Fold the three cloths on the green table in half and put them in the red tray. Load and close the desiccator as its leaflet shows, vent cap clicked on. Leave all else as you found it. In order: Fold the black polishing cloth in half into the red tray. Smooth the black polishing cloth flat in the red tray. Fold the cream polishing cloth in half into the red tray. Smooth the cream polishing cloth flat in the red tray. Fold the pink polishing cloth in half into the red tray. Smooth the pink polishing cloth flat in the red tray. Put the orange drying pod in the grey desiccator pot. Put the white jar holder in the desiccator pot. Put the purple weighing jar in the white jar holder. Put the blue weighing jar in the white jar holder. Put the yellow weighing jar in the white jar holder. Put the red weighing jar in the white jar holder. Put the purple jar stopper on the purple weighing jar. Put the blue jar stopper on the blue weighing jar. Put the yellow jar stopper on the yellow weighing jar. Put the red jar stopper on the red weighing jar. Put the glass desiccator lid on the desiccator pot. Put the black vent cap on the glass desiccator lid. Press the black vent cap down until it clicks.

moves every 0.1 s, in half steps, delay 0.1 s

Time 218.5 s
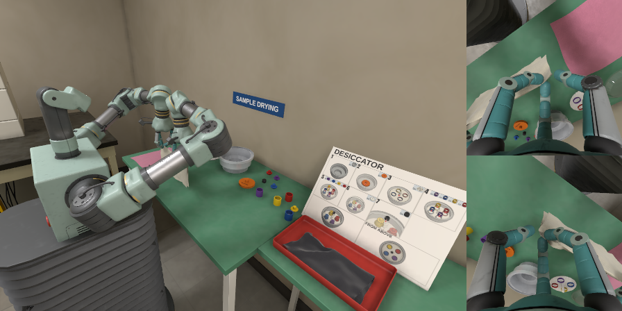C526 R456611458509599489435514575013t500474647i510503642m494501643e487563406 L422611498491599511436486575012t500527647i511496642m495500641e372566533

hold
hold
hold
hold
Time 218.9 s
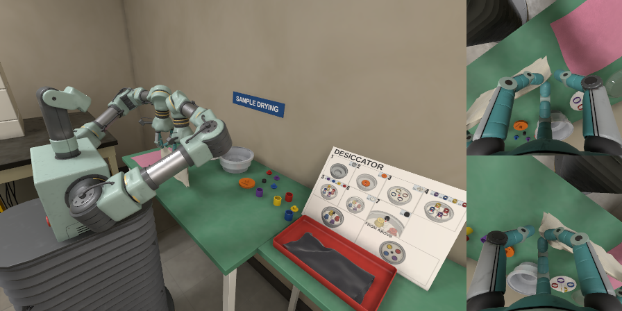C526 R456611458509599489435514575013t500474647i510503642m494501643e487563406 L422611498491599511436486575012t500527647i511496642m495500641e372566533

B500498500
B500497500
B500495500
B500494500
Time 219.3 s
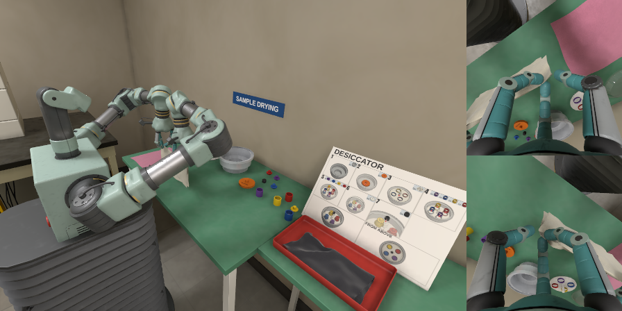C526 R456611458509599489435514575013t500474647i510503642m494501643e487563405 L422611498491599511436486575012t500527647i511496642m495500641e372566532

B500493500
B500492500
B500491500
B500490500
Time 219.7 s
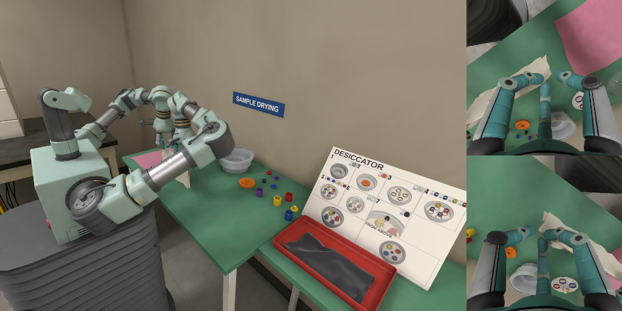C526 R458611455509599489435514575013t500474647i510503642m494501643e489563403 L424611495491599511436486575012t500527647i511496642m495500641e374566530

B500489500
B500489500
B500489500
B500489500
